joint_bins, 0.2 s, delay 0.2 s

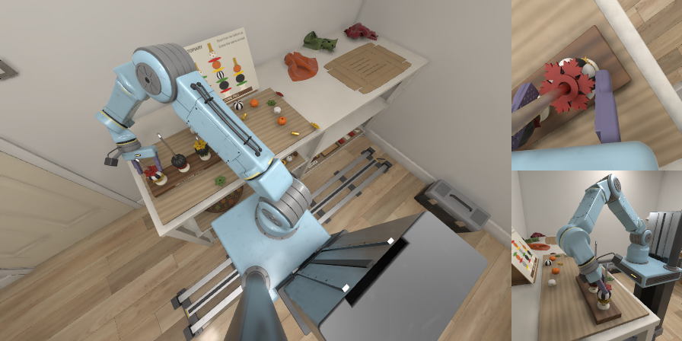R joints -14 51 24 85 -12 77 30, 485 325 129, -49 24 -84, 42 91 1, 60. Torso joints 554. Camera -8 147 701, 37 -27 -89, -58 -81 0

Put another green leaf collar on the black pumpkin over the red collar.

130 126 128 121 123 141 123 213 128
